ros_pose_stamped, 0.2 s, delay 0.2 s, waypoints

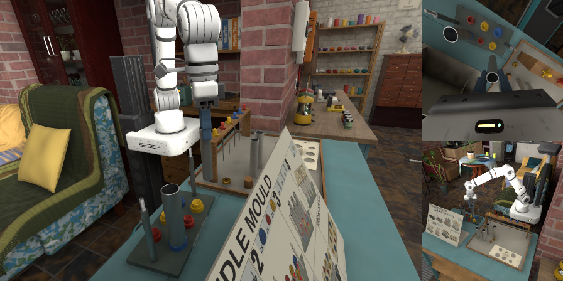R 465 -424 242, 0 0 -100, -53 85 0, 25. Base. Camera 667 -841 416, -38 84 -39, 92 40 -5
pose: {position: {x: 0.4653, y: -0.4239, z: 0.2420}, orientation: {x: -0.278, y: 0.961, z: 0.001, w: 0.003}}
gripper: {position: 0.0253}
base: {forward: 0.0000, left: 0.0000, turn_left: 0.000}

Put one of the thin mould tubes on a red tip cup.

pose: {position: {x: 0.4164, y: -0.5089, z: 0.2190}, orientation: {x: -0.312, y: 0.950, z: 0.001, w: 0.002}}
gripper: {position: 0.0000}
base: {forward: 0.0002, left: 0.0000, turn_left: 0.000}
